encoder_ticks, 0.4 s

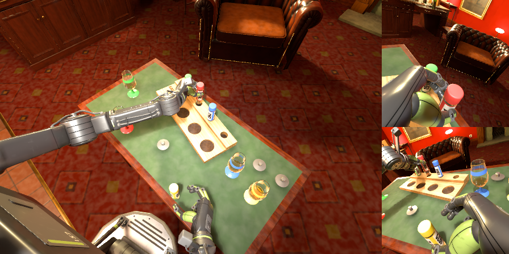R joints -27 76 -25 138 -29 -22 145, 311 -167 914, 18 80 -58, 98 -22 -1, 54, tips 15 13 124, 23 81 125, 6 81 125, -10 40 66, -21 39 60. L joints 53 1 -54 54 -13 -53 131, 728 8 925, 65 -48 -59, -60 -80 -1, 24, tips 15 -27 124, 23 -67 125, 6 -66 125, -10 -42 56, -22 -42 51. Torso joints 464. Base. Camera 189 -252 1578, 47 26 -85, 50 -87 1
1737,2913,1765,3616,1716,1799,3699,54,15,13,124,23,81,125,6,81,125,-10,40,66,-21,39,60,2645,2055,1437,2665,1898,1444,3538,24,15,-27,124,23,-67,125,6,-66,125,-10,-42,56,-22,-42,51,464,0,0,2048

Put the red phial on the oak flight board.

1832,2851,1669,3595,1767,1781,3604,42,15,19,124,23,76,125,6,76,125,-10,40,66,-21,39,60,2639,2054,1433,2662,1881,1450,3549,10,16,-44,120,23,-60,123,6,-56,122,-11,-42,56,-22,-42,51,464,0,0,2048
